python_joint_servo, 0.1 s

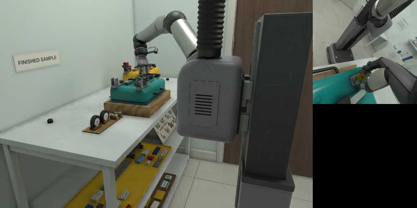R joints 143 32 -23 64 6 -103 -155, 404 -405 927, 1 0 -100, -48 88 0, 18, tips 12 23 104, 20 53 105, 5 56 105, -8 35 47. Torso joints 638. Base. Camera -30 613 1153, 33 -89 -31, -94 -34 -1
arm.servo_j([2.501, 0.565, -0.399, 1.114, 0.111, -1.798, -2.697])
arm.gripper.move(0.018)
arm.move_thumb(0.012, 0.023, 0.104)
arm.move_index(0.020, 0.053, 0.105)
arm.move_middle(0.005, 0.056, 0.105)
arm.move_ring(-0.008, 0.035, 0.047)
torso.move(0.638)
base.move(0.000, 0.000, 0.000)

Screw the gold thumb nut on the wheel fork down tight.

arm.servo_j([2.657, 0.574, -0.541, 1.286, 0.320, -1.562, -2.320])
arm.gripper.move(0.003)
arm.move_thumb(0.013, 0.036, 0.101)
arm.move_index(0.019, 0.046, 0.103)
arm.move_middle(0.005, 0.048, 0.103)
arm.move_ring(-0.008, 0.036, 0.047)
